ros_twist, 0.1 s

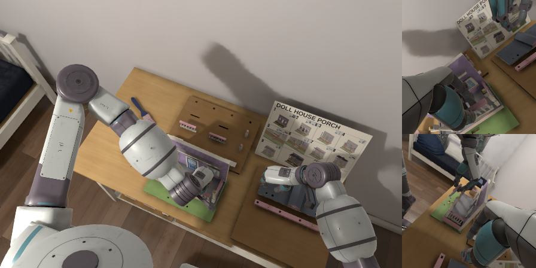R 514 -341 264, 0 0 -100, 11 99 0, 11, tips 22 36 153, 23 80 155, 9 55 93. L 423 -84 232, -14 7 -99, -98 14 14, 5, tips 21 -44 153, 34 -68 155, 8 -70 154. Base. Camera 79 -208 1441, 42 15 -89, 32 -95 0

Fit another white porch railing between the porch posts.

right_twist: {linear: {x: 0.000, y: 0.000, z: 0.000}, angular: {x: 0.00, y: 0.00, z: 0.00}}
right_gripper: {position: 0.011}
right_thumb: {thumb_x: 0.000, thumb_y: 0.000, thumb_z: 0.000}
right_index: {index_x: 0.000, index_y: 0.000, index_z: 0.000}
right_middle: {middle_x: 0.000, middle_y: 0.000, middle_z: 0.000}
left_twist: {linear: {x: 0.000, y: 0.002, z: -0.228}, angular: {x: 0.01, y: -0.22, z: 0.13}}
left_gripper: {position: 0.000}
left_thumb: {thumb_x: 0.000, thumb_y: 0.000, thumb_z: 0.000}
left_index: {index_x: 0.000, index_y: 0.000, index_z: 0.000}
left_middle: {middle_x: 0.000, middle_y: 0.000, middle_z: 0.000}
cmd_vel: {linear: {x: 0.000, y: 0.000}, angular: {z: 0.00}}
